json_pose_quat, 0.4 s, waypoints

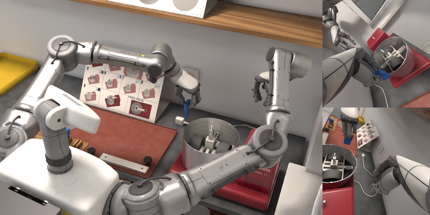R 776 -355 319, 0 0 -100, 53 85 0, 20, tips 16 33 134, 26 69 135, 7 69 135, -11 43 72. L 678 -96 278, 23 3 -97, -6 100 1, 9, tips 16 -35 134, 26 -60 135, 7 -60 135, -11 -47 60. Base. Camera -511 -596 1197, 72 37 -59, 46 -89 1
{"right": {"position": [0.776, -0.355, 0.319], "rotation": [0.001, 0.275, 0.962, 0.000], "gripper": 0.020, "thumb": [0.016, 0.033, 0.134], "index": [0.026, 0.069, 0.135], "middle": [0.007, 0.069, 0.135], "ring": [-0.011, 0.043, 0.072]}, "left": {"position": [0.678, -0.096, 0.278], "rotation": [0.116, -0.027, 0.993, 0.011], "gripper": 0.009, "thumb": [0.016, -0.035, 0.134], "index": [0.026, -0.060, 0.135], "middle": [0.007, -0.060, 0.135], "ring": [-0.011, -0.047, 0.060]}, "base": [0.000, 0.000, 0.000]}

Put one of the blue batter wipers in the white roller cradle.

{"left": {"position": [0.706, -0.195, 0.266], "rotation": [0.122, -0.028, 0.992, 0.007], "gripper": 0.000, "thumb": [0.018, -0.054, 0.128], "index": [0.023, -0.050, 0.131], "middle": [0.006, -0.051, 0.131], "ring": [-0.011, -0.046, 0.060]}}
